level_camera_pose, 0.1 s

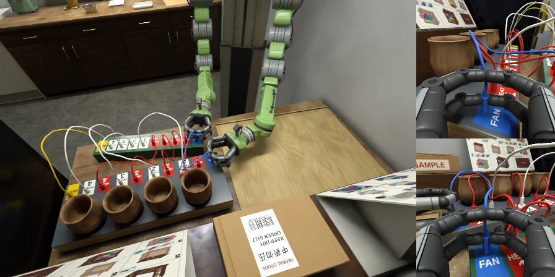R -73 577 525, -16 2 -99, -99 -1 16, 0, tips 18 -5 129, 18 6 130, -18 11 128, -18 -10 128. L -18 579 421, -85 8 -53, -53 1 85, 0, tips 19 5 128, 18 -5 130, -18 -11 129, -18 10 128. Base. Camera 1544, -3 75 66, 100 4 0
R482644381484502401401499516000t500500500i500500500m500500500r500500500 L495645355415508447447501585000t500500500i500500500m500500500r500500500 B500500500

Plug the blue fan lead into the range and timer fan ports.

R482648381484503401401499516000t500522481i500466466m500467471r500532472 L496649355416510447447501585000t500478482i500533467m500533471r500468471
